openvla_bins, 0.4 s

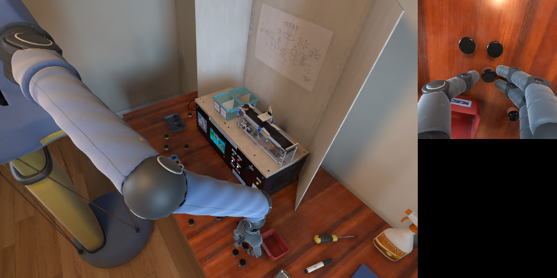R 162 465 1019, 0 70 71, -61 -56 56, 30, tips 0 -27 176, 15 26 178, -15 26 178. Base. Camera 1077, 1 -71 -71

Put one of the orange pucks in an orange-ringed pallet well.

128 128 128 128 128 128 30 128 132 128 128 122 128 128 122 128 128 128 128
